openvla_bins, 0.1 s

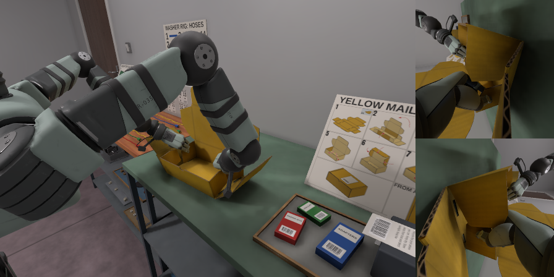R 77 112 771, 49 45 75, -72 -27 63, 0, tips 16 39 103, 14 47 105, 5 39 53, -8 36 47. L -83 48 913, 51 43 75, -76 -20 62, 0, tips 9 -36 103, 14 -44 104, 5 -38 53, -8 -36 47. Base. Camera 1317, -6 -91 -41

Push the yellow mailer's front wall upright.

128 128 128 128 128 128 0 128 128 128 128 128 128 128 128 128 128 128 128 128 128 128 128 128 128 2 128 128 128 128 128 128 128 128 128 128 128 128 128 128 128
